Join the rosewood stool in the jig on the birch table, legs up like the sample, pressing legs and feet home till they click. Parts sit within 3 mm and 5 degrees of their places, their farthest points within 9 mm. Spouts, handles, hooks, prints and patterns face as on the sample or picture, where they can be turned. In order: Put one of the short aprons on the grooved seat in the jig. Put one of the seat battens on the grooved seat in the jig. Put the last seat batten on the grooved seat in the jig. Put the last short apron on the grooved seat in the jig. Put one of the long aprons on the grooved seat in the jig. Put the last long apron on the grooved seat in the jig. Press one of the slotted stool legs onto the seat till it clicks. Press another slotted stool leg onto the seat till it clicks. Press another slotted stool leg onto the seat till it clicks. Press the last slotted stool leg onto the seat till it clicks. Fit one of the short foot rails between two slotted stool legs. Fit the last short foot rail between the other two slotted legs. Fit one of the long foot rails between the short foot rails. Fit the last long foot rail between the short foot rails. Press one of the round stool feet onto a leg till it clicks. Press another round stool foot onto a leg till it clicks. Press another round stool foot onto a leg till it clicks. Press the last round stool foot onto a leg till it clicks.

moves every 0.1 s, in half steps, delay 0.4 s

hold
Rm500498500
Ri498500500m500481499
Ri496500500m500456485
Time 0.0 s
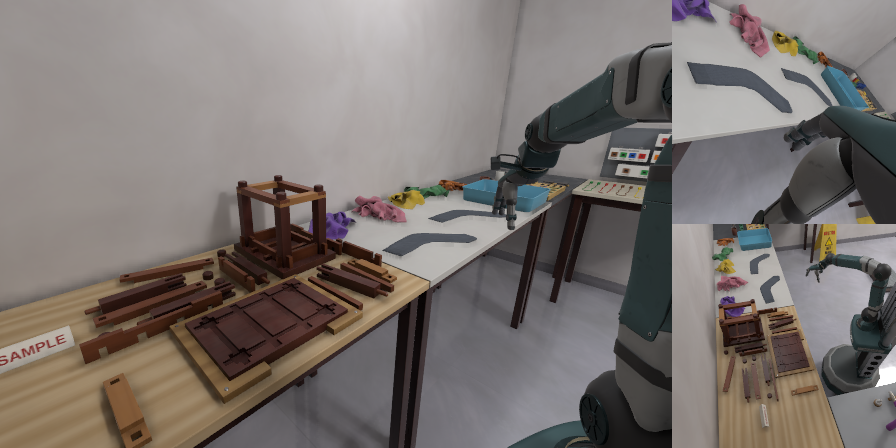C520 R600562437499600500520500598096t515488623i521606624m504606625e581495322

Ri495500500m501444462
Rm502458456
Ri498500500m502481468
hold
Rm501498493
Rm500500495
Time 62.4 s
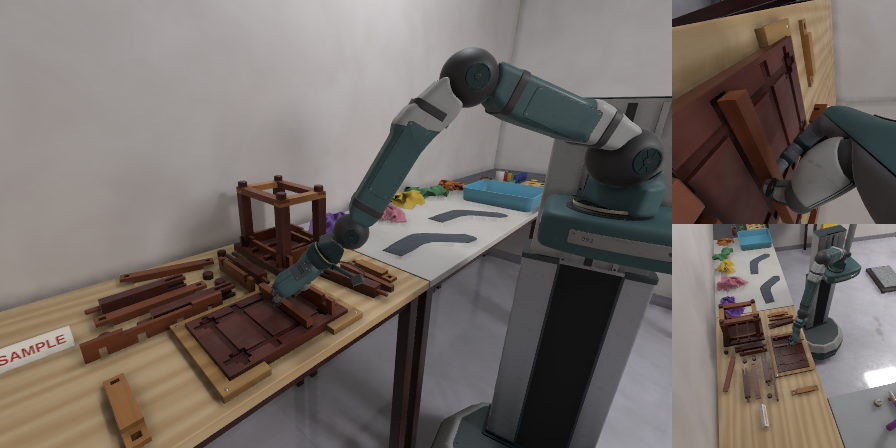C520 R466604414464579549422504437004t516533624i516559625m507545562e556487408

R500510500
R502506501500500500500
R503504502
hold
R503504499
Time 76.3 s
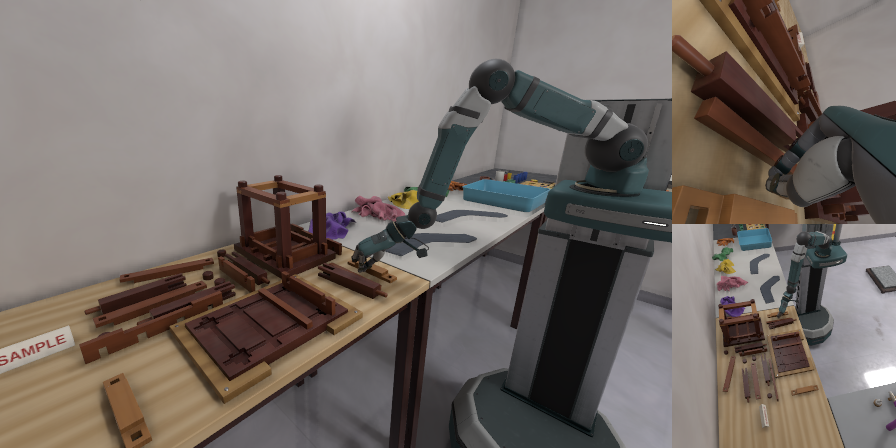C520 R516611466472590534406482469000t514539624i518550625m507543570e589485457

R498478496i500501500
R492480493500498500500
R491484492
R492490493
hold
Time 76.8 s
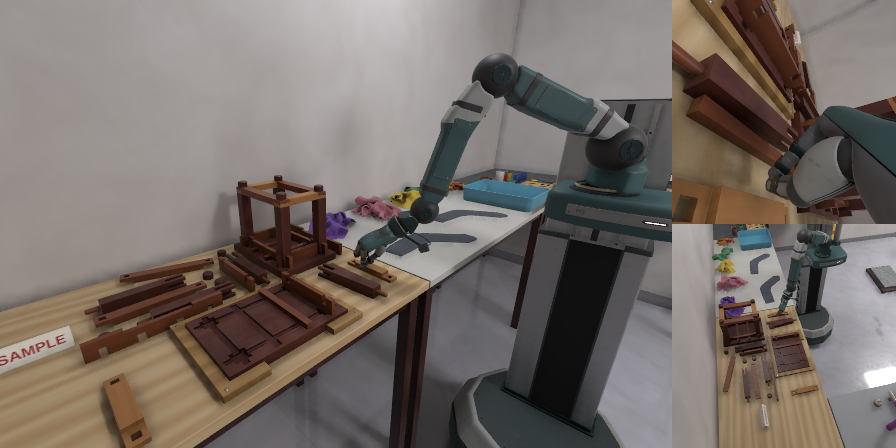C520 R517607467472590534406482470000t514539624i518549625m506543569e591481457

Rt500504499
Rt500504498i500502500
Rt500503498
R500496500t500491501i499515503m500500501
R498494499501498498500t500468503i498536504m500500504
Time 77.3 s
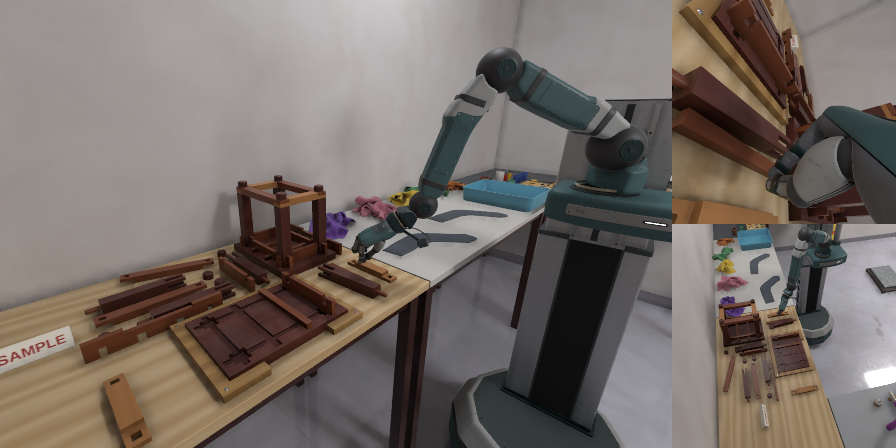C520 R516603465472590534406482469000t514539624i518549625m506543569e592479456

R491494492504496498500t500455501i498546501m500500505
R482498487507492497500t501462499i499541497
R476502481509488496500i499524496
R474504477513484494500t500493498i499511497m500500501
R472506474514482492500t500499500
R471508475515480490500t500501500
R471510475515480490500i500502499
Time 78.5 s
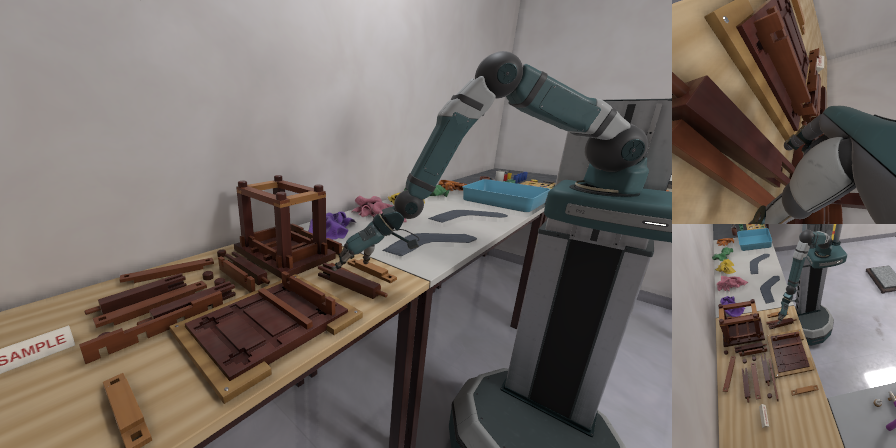C520 R507604459473587542413496450062t515493624i515597626m506543574e590482452

R492516493
R499510497500500500500i500502499
R500504500
hold
hold
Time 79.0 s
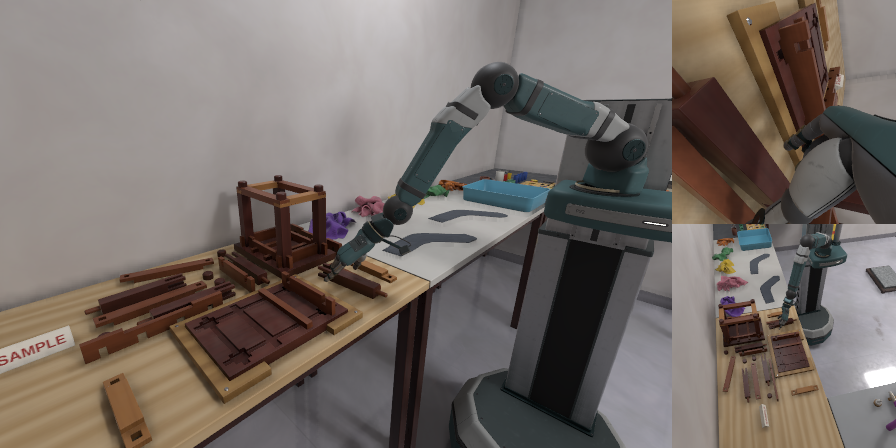C520 R501608454471584546420505440061t515494625i515597626m506543574e587488449

hold
R501502498
R499506497
R498508499
R500506500
R505504503
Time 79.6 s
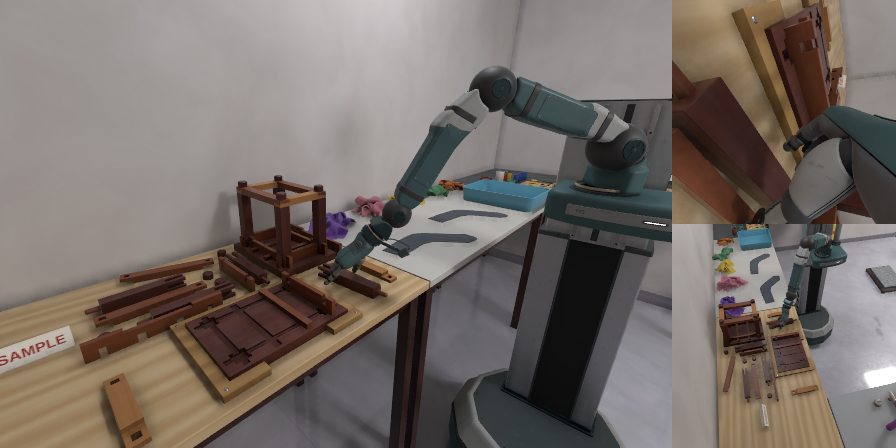C520 R501610454471584546420505440059t516495625i515595627m506543574e586489449

R509502508t499500500
R512504512500502500500
R512504512
R513506510500502500500t501500500
R513504510500502500500
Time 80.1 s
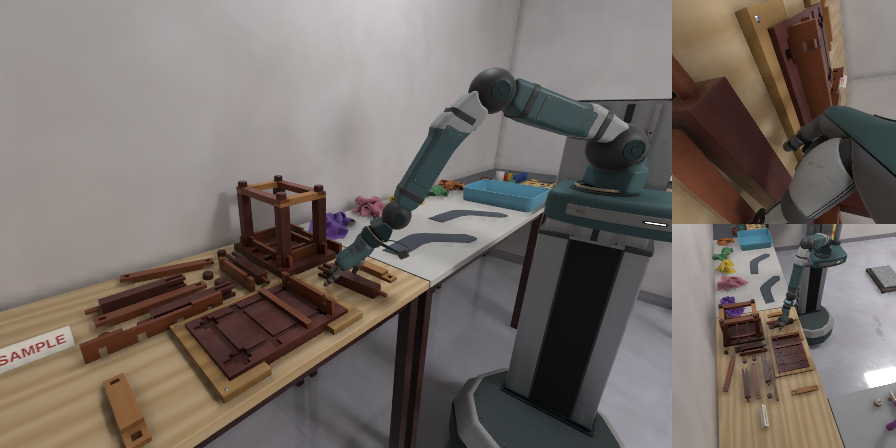C520 R501611454471584546420505440059t515495624i515595627m506543574e586490449

R512498512
R510490511500502500500
R508478507
R503468502
R500464500
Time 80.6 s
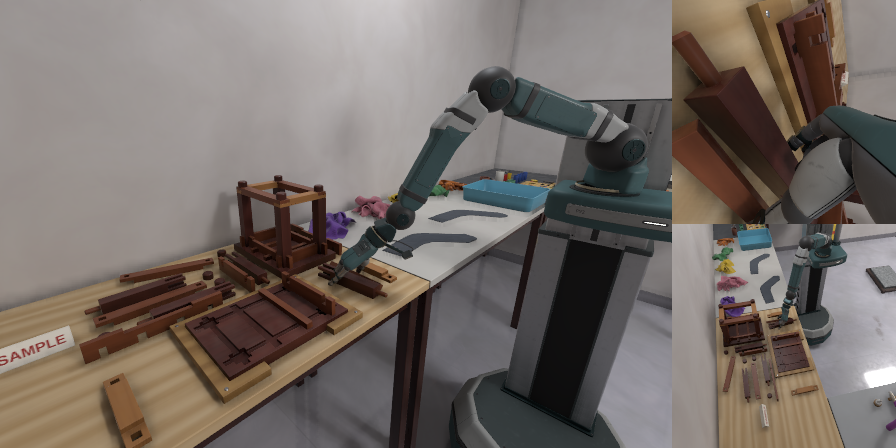C520 R504612457472584547419506441060t515494624i515595627m506543574e586489451

R500468500
R499480502
hold
hold
R500500500
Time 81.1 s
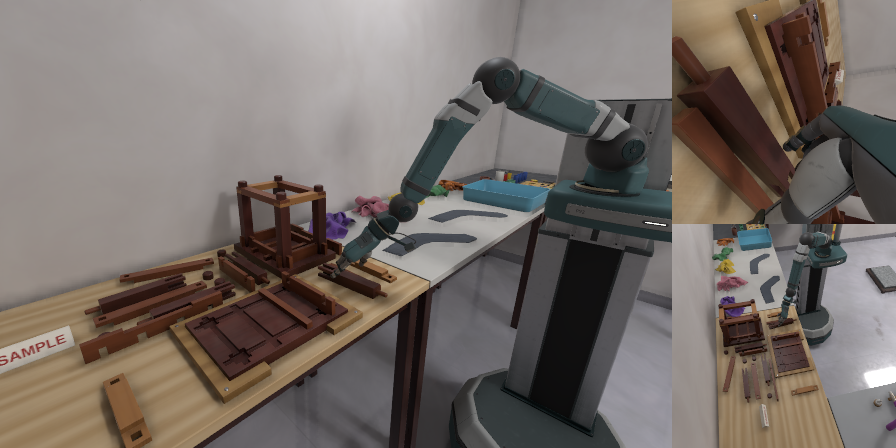C520 R506606458472584547419505442060t515494624i515595627m506543574e589484451

R500500500
R496500502497504501500
R494500506493508500500
R489500510486516496500
R485500514481522496500
R482502515477526495500
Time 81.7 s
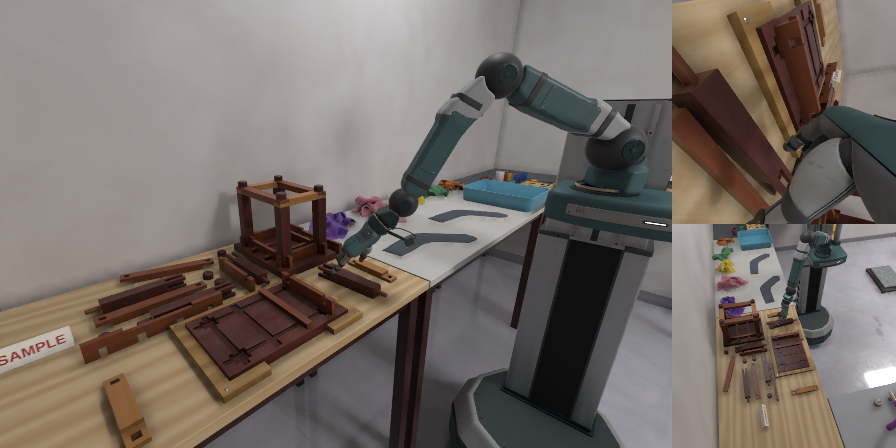C520 R506604458472584547419505442060t515494624i515595627m506543574e590482451

R482502515477528495500
R482500515476530497500
R482500515476530497500
R484502516477530495500
R485502514477530495500
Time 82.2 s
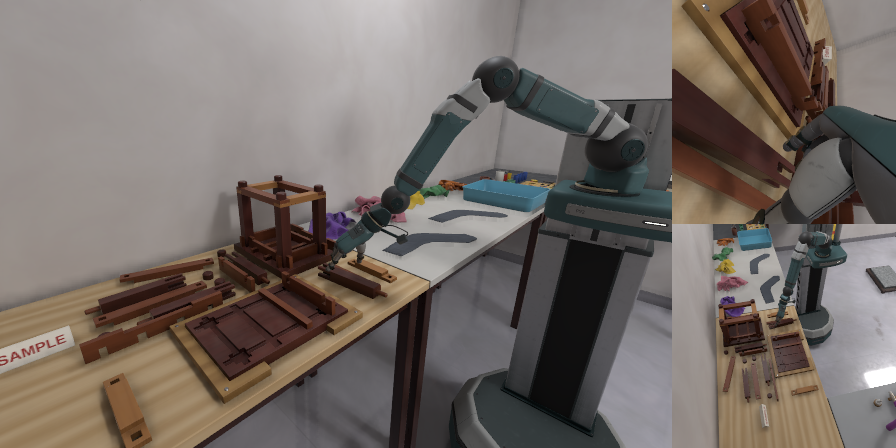C520 R502604461482591538410500457060t515494624i515595627m506543574e589484453

R485502514476530497500
R485502514478530498500
R485506517479530497500
R484508518479530497500
R484512516480528498500
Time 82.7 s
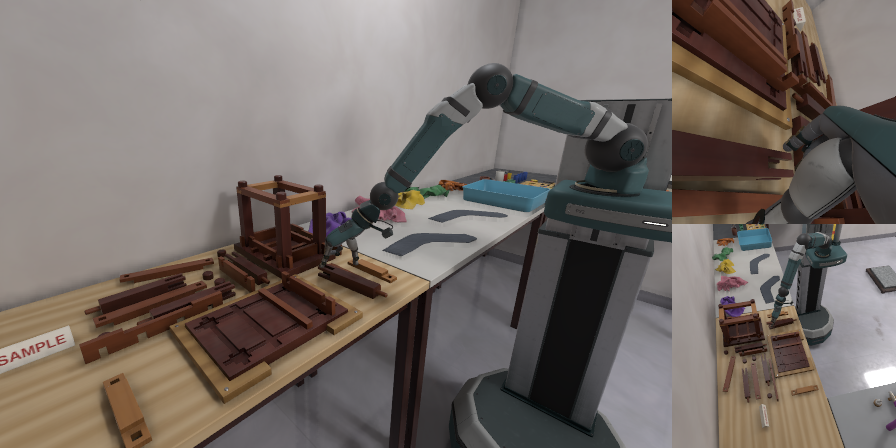C520 R498605464494598521402497483060t515494624i515595627m506543574e588487456

R485516514485524498500i500505498
R489516510491514499500
R497516505i500504499
R499512502
R500510500
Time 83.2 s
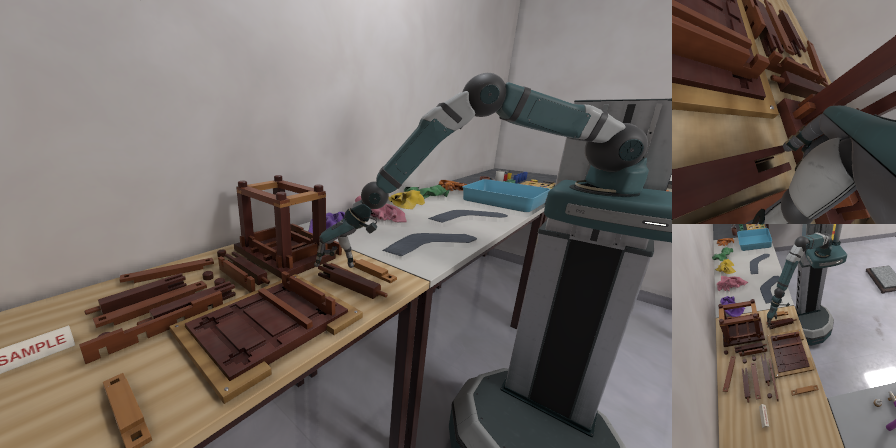C520 R495607467499600503400499509060t515494624i515595627m506543574e586492459

R503506502500500500500
R507504504
R508504507t500501500
R508504507500502500500
hold
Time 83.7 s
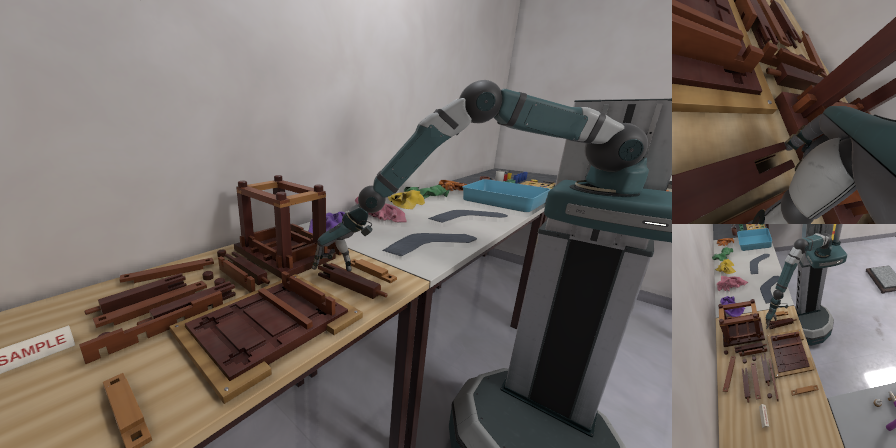C520 R494610468500600500401500513061t515493624i515597626m506543574e585496460

hold
hold
R502504501t501502501
R504506505
R506506506
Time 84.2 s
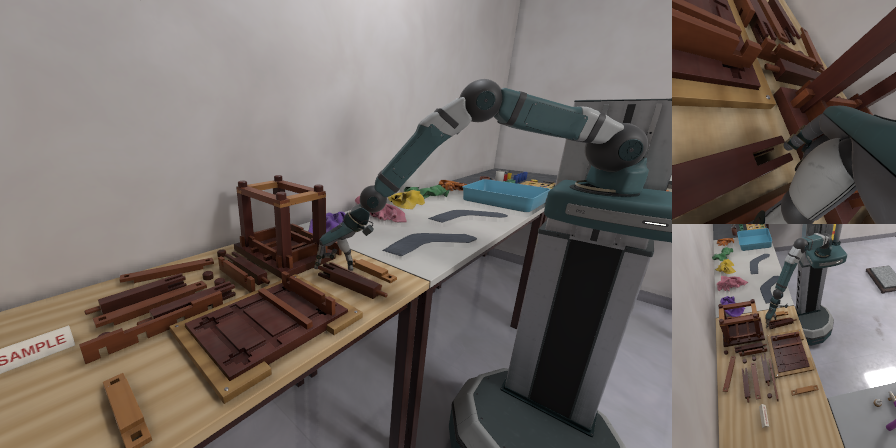C520 R495610469500600500401500515061t514494624i515597626m506543574e585495460

R506508506t502503501
R506508506
R506508506499502502500
R508506507
R509502508t500499500
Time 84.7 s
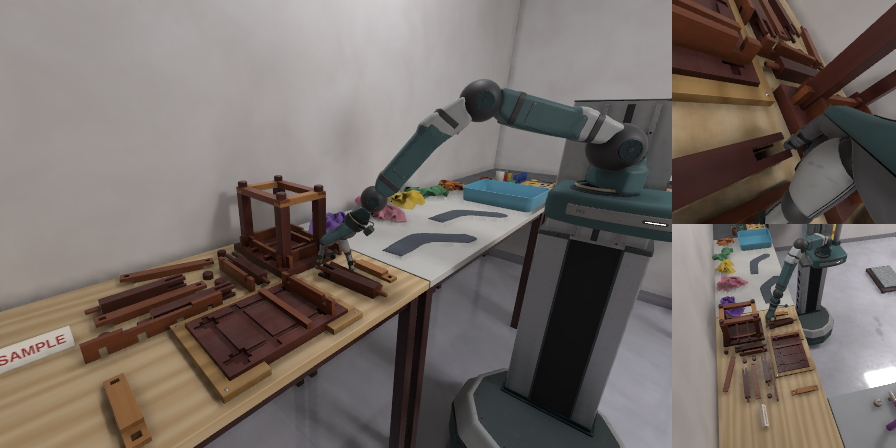C520 R496611470501600500401501515062t514493624i515597626m506543574e585495461

R509496508500500500500
R508490510500502500500
R506478509
R504470505
R502464501
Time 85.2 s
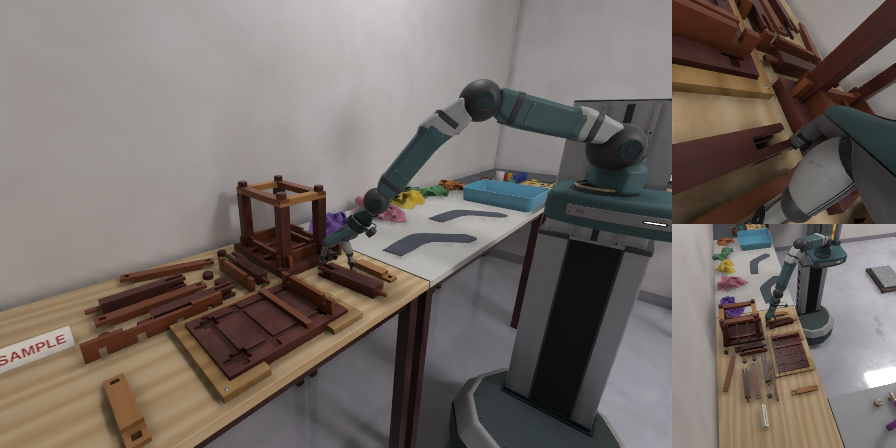C520 R498612472500600500401500516060t516495625i515597626m506543574e585495461

R500464500
R500478500
R500490500
hold
R500500500
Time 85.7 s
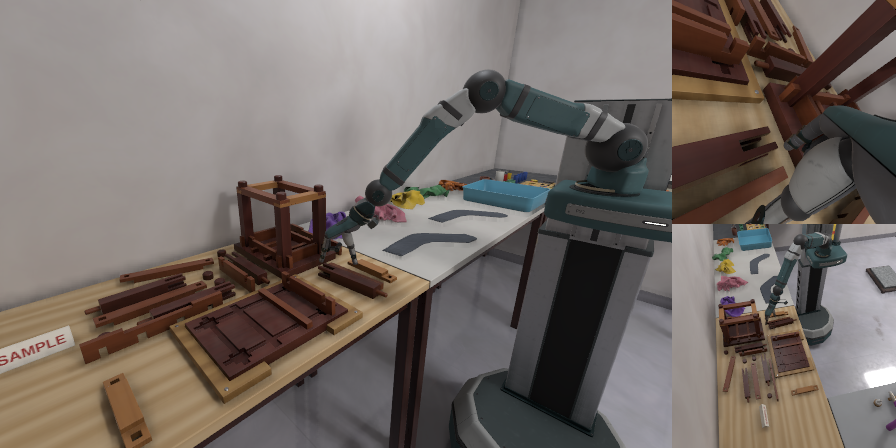C520 R499606473500600500401500517061t515494625i515597626m506543574e587490462

Rt500504499i500499499
R497496493502496501500t500510499i500493499
R492490486506492501500
R488482477510484503500t500510499
R486478473512480503500t500512500i500494499
R488480474511482502500t500513501i500489500
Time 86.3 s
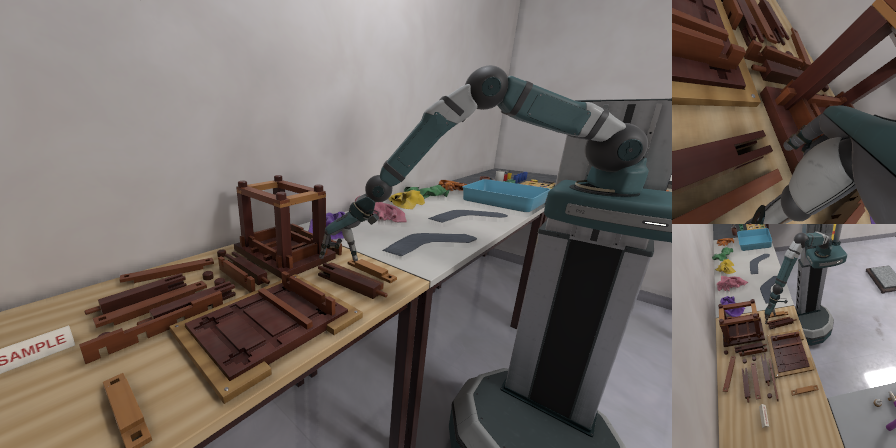C520 R499604473500600500401500517059t515495625i515596627m506543574e588488462

R491486480508488502500t500512500i500488500
R495494490503494502500t500510500i500489500
Rt500508500i500488500
R499500497t500508500i500489500
Rt500502500i500494500
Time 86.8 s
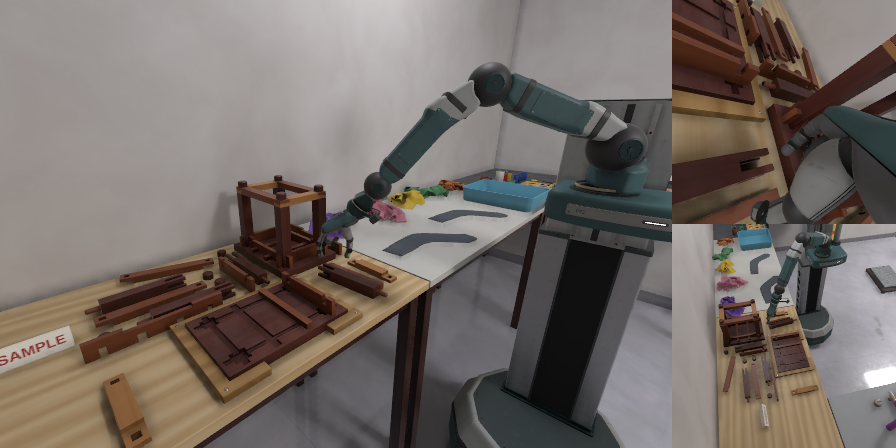C520 R496600468498600507400497504036t515512624i515584626m506543574e588486459

Rt500503500i500496500
Rt500501499i500497499
Rt500503500i500498500 B497500500
Rt500504499i500495499 B486500500
Rt500508499i501491498m500500497 B471500500
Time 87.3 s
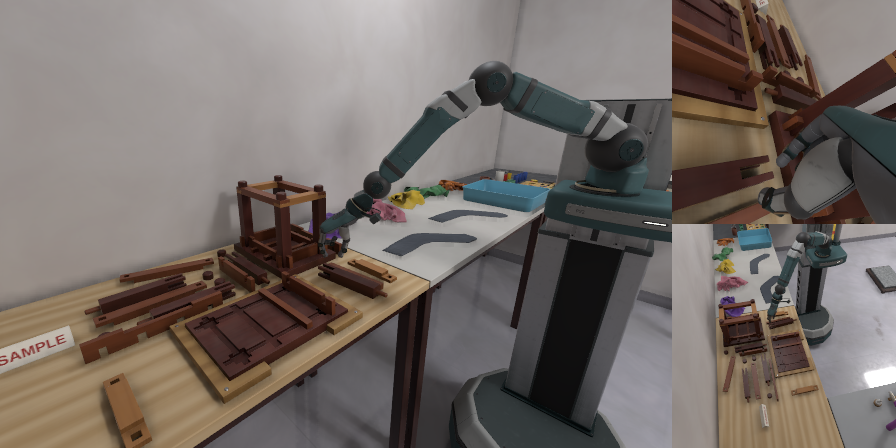C520 R495599467496600509400496501016t515525624i516568626m506543574e588486458

Rt500501500i500498500m500501500 B457500499
Ri499504501m500500501 B447500498
B440500498
B438500498
B441500499
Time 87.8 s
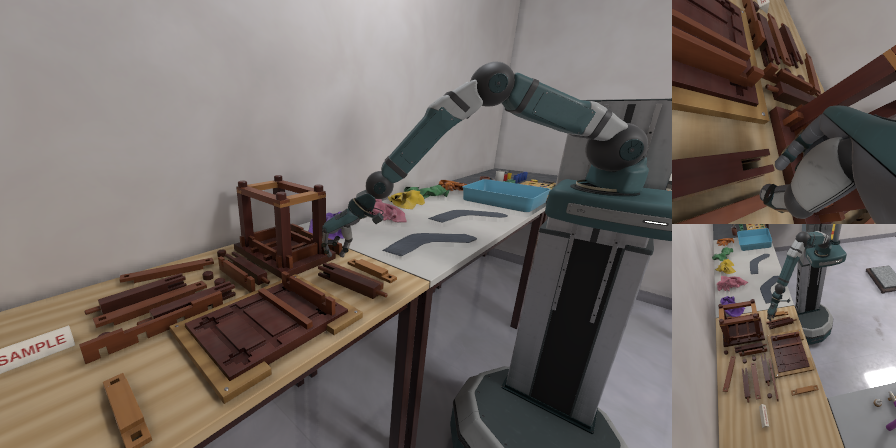C520 R498599470497600509400497501008t516529624i516562625m506543574e592486462

B449500500
B459500500
B473500500
B488500500
hold
